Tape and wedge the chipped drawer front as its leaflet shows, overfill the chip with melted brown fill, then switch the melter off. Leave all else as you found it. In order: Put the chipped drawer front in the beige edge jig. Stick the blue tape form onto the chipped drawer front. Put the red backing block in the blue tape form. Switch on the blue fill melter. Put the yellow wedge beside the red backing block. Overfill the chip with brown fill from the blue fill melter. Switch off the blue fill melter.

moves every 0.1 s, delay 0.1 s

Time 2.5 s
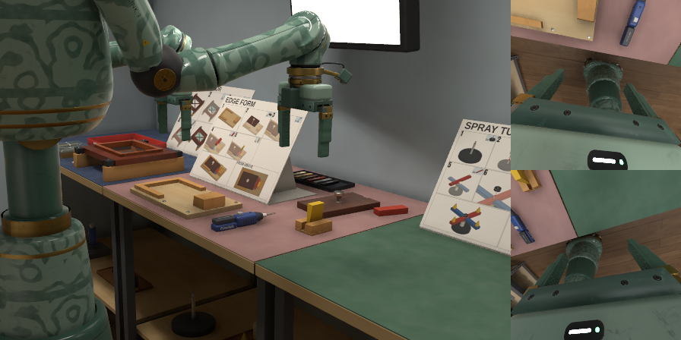C513 R522553540500600501556500417110e456513513 L448561615499600500557500418110e377511622

hold
R496498503e500501498 L497494501
R491495509e499503494 L492485502
R482493517e498505491 L486473504
R472494526e494505493 L481462506
R467496531e492504496 L477454507
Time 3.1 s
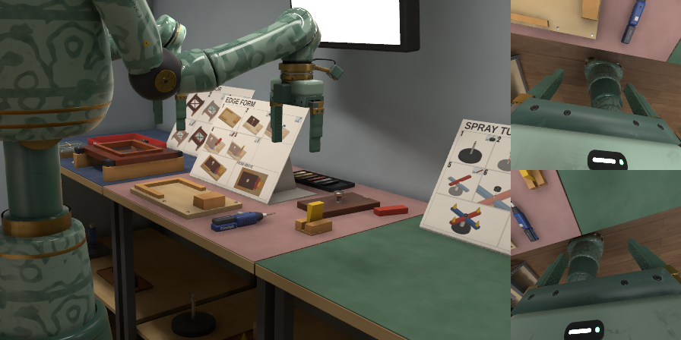C513 R519552544501600501556500417110e455515511 L445555616500600500557500418110e375510625

R465497533e494503497 L476451508
R469497529e498502497 L476451507
R477497522e501501497 L477452507
R486499513e502500498 L480459505
L485469504
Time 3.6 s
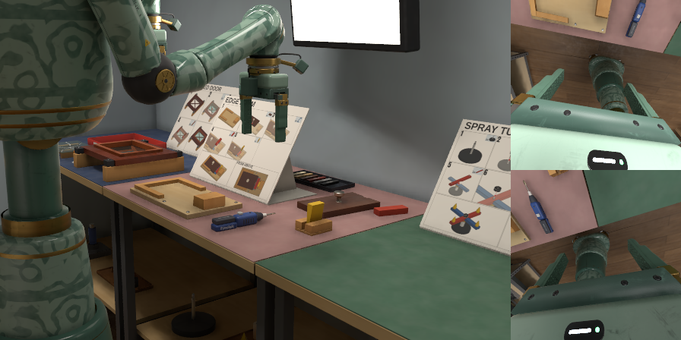C513 R502550560501600500556500417110e453516510 L432528620500600501557500418110e368495642

L491481502
L496492501
hold
hold
hold
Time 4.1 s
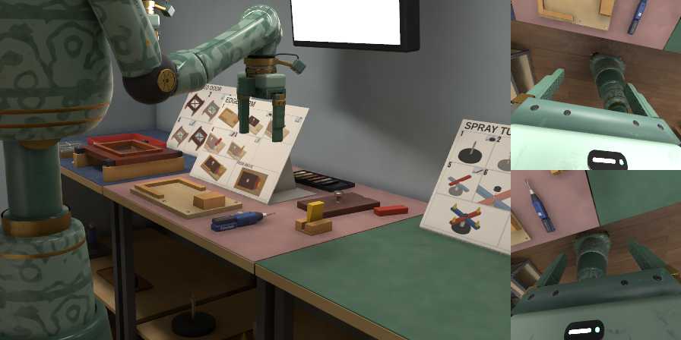C513 R502550560501600501556500417110e453516509 L429521621499600500557500418110e366487647

R500499499
R503500498499499499500
R507501496498496497500
R512502493497494495500
R518502489496492493500
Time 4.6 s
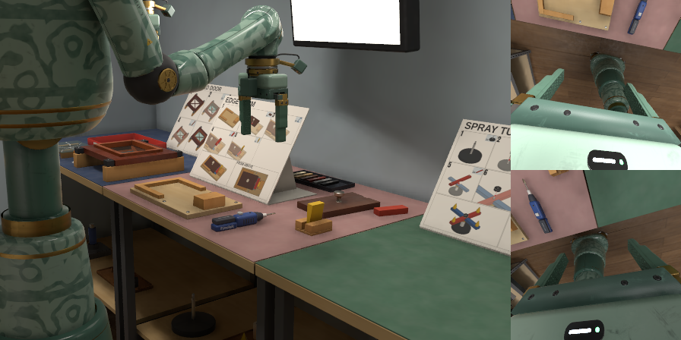C513 R504550559503600499559497419110e454516509 L429521621499600500557500418110e366487647

R523502486494490491500e503501497
R528502484492487489500e502501497
R533501482490484487500e503500496
R538499479488482486500e505500494
R542496477485480485500e506500493
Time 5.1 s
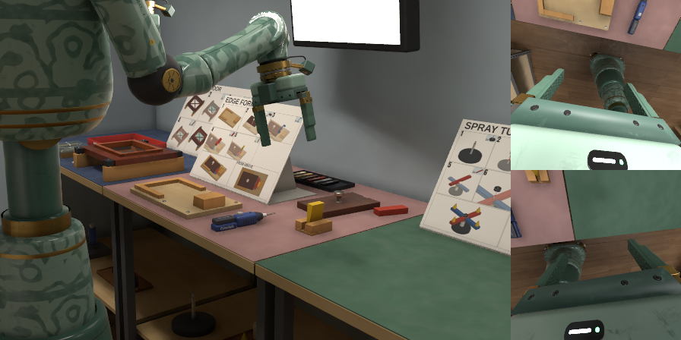C513 R516551552520597490572478434110e456516507 L429521621499600500557500418110e366487647

R545492476482477484500e507501493
R548488476479475483500e507501492
R550485477477474483500e507500491
R552480478474472483500e508500490
R552475480470471483500e508500489
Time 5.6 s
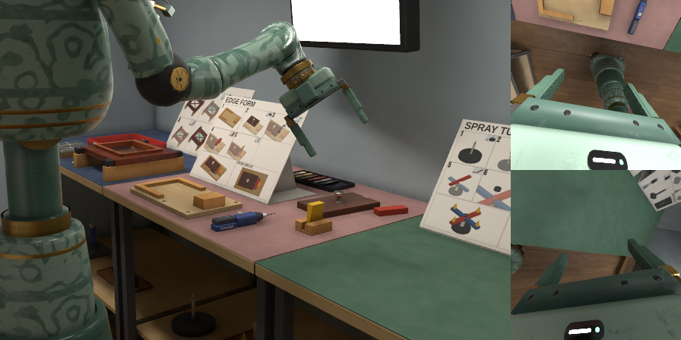C513 R543546539557578474578438487110e460516503 L429521621499600500557500418110e366487647

R551471483466470483500e508500488
R549468488463469483500e509499488
R547466493459469484500e509499487
R543464499455469484500e510499487
R539464506452469483500e510498486
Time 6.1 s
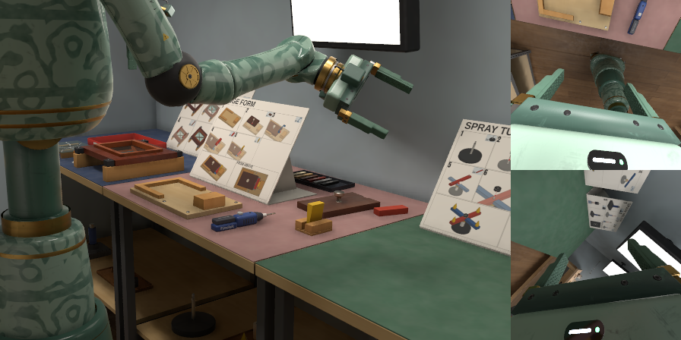C513 R569530533589538476543440567110e465515498 L429521621499600500557500418110e366487647

R533468512450470483500e510497485
R527472517448471483500e511497485
R520478521446472483500e511497485
R514486525444472482500e511496484
R509494527443472482500e512495484
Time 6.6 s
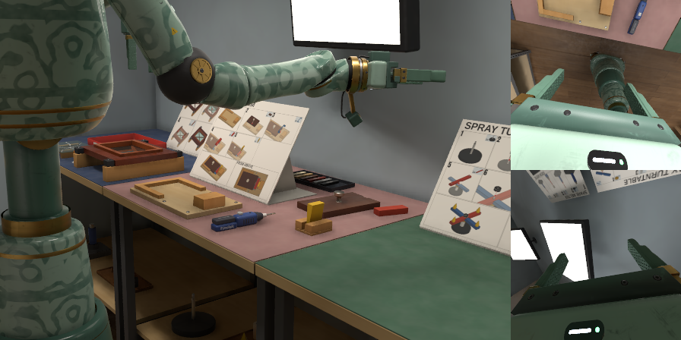C513 R584516541599500510490521597110e471514491 L429521621499600500557500418110e366487647

R504501528443472481500e513494484
R499507527443471479500e514492485
R495513525442470477500e516490486
R492517521443469476500e518487488
R491519515445468474500e520485489
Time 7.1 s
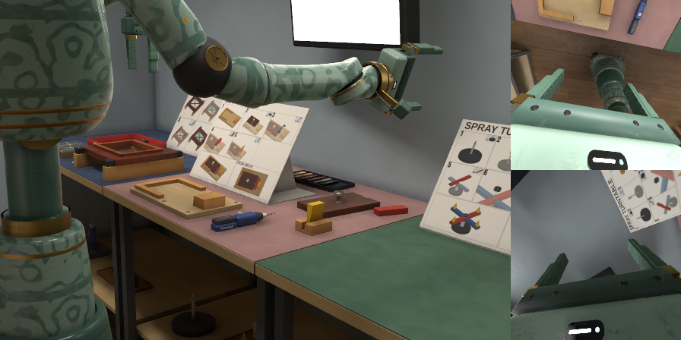C513 R584519555581503559483597519110e478510484 L429521621499600500557500418110e366487647

R490520508447467473500e522482490
R490520499449465473500e523480490
R491520489451464473500e523477491
R492519479454463474500e522476492
R492516471457462476500e522474493
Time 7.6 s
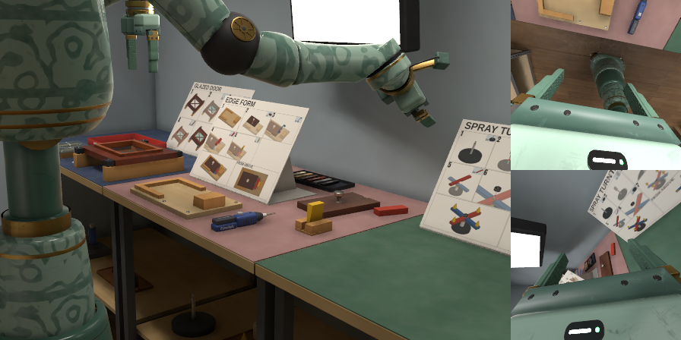C513 R580528556549535580538574445110e489501479 L429521621499600500557500418110e366487647

R493512463460462479500e521473494
R494508457464462482500e520473495
R495503454468462485500e519472495
R495497452472463488500
R496490450475464491500
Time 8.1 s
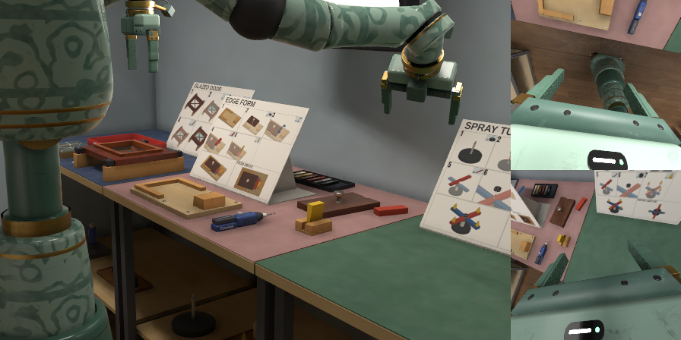C513 R577534535517576563594507467110e499488475 L429521621499600500557500418110e366487647

R495486450479465493500
R495482452482467495500 L499499500
R495481454485469497500
R495479457487471498500e510473496
R495479460490474499500e508475495
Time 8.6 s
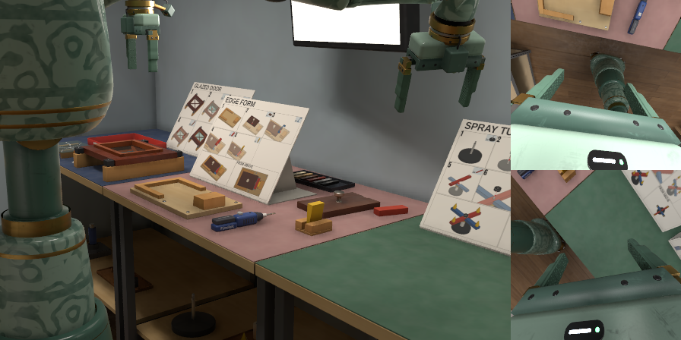C513 R575526510496592538596493526110e505475474 L429521621499600500557500418110e366487647

R495479462492477500500e506478496
R494480467494480501500e505481497
R495482471495483501500
R496485475496486501500
R496488480497489501500
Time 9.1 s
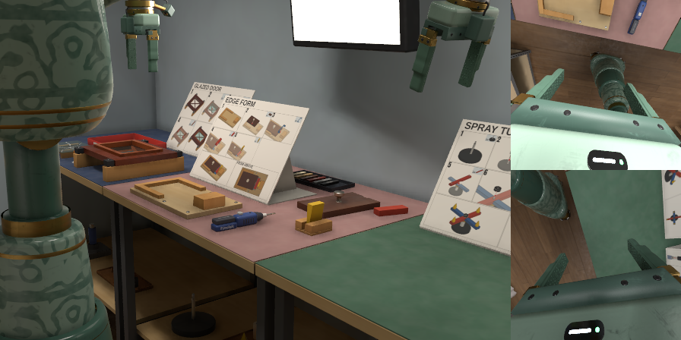C513 R572516493485596523580497560110e508464471 L429521621499600500557500418110e366487647

R497491485498491501500
R498494491498494500500
R498497496
hold
hold
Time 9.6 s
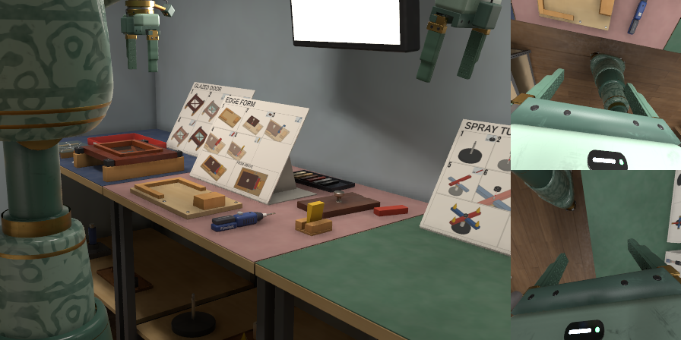C513 R571513487483597518573500569110e509461470 L429521621499600500557500418110e366487647

hold
R495494506500498501500
R488486512501496501460
R480478519501494500460e494508477
R474472523500493500460e493502475
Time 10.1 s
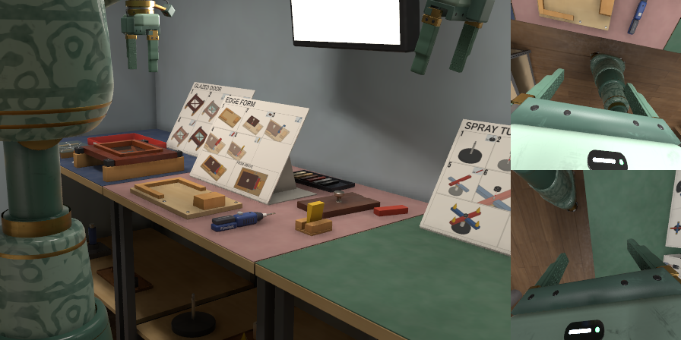C513 R568509491482597518570500571092e508463467 L429521621499600500557500418110e366487647

R470469526500492501483
R468468528500492501500
R469467529501492501500
R469467528501493502500e501482493
R470467527501494502500e503476496
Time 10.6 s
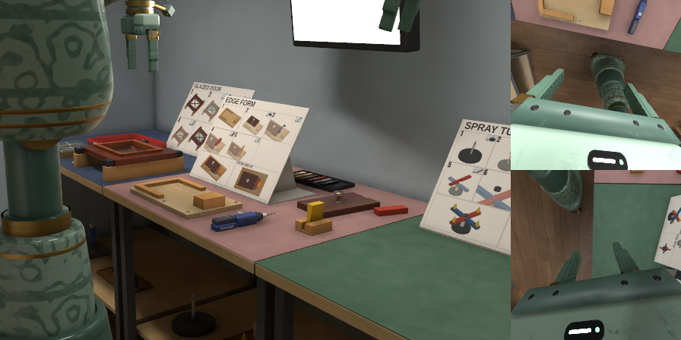C513 R553493505480597515559499581060e506461457 L429521621499600500557500418110e366487647

R471470526501494502500e503477499
R476476521500495501500e502480500
R483482515500497501500e501487501
R491490508
hold
